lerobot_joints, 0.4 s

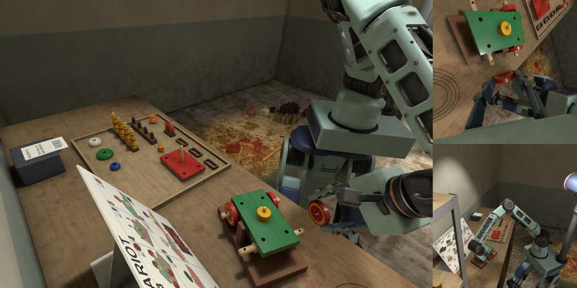R joints -134 -50 -126 102 -50 90 89, 387 -148 128, -49 -28 -82, -72 -40 57, 54. Torso joints 349. Base. Camera 769 -349 535, -82 -9 -56, -14 99 4
{"j1.pos": -133.5, "j2.pos": -50.2, "j3.pos": -125.8, "j4.pos": 101.7, "j5.pos": -49.8, "j6.pos": 89.9, "j7.pos": 89.5, "grip.pos": 39, "t1.pos": 349.2, "forward.pos": 0.0, "left.pos": 0.0, "turn_left.pos": 0.0}

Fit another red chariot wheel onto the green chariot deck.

{"j1.pos": -133.3, "j2.pos": -57.1, "j3.pos": -126.5, "j4.pos": 100.9, "j5.pos": -56.0, "j6.pos": 87.8, "j7.pos": 91.8, "grip.pos": 32, "t1.pos": 349.7, "forward.pos": 0.0, "left.pos": 0.0, "turn_left.pos": 0.0}
